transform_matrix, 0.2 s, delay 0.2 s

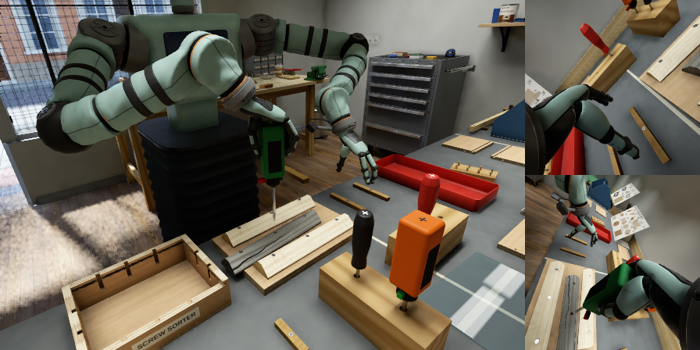R 483 -55 1039, -7 6 -100, 54 84 1, 37, tips 10 15 104, 19 63 105, 4 67 105. L 467 225 893, 0 0 -100, -100 -3 0, 81, tips 13 10 103, 18 -87 105, 3 -90 105. Base. Camera 933 -387 1251, -75 51 -43, 58 81 -5
right matrix: -0.837 0.543 -0.074 0.483 0.540 0.840 0.056 -0.055 0.093 0.007 -0.996 1.039; gripper: 0.037; thumb: 0.010 0.015 0.104; index: 0.019 0.063 0.105; middle: 0.004 0.067 0.105
left matrix: 0.031 -1.000 -0.001 0.467 -1.000 -0.031 0.000 0.225 0.000 0.001 -1.000 0.893; gripper: 0.081; thumb: 0.013 0.010 0.103; index: 0.018 -0.087 0.105; middle: 0.003 -0.090 0.105
base: 0.000 0.000 0.000

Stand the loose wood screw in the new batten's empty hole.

right matrix: -0.834 0.547 -0.077 0.483 0.543 0.837 0.060 -0.055 0.097 0.008 -0.995 1.030; gripper: 0.022; thumb: 0.012 0.039 0.098; index: 0.017 0.046 0.101; middle: 0.005 0.058 0.103
left matrix: 0.031 -1.000 -0.001 0.466 -1.000 -0.031 0.000 0.225 0.000 0.001 -1.000 0.893; thumb: 0.013 0.011 0.104; index: 0.018 -0.089 0.105
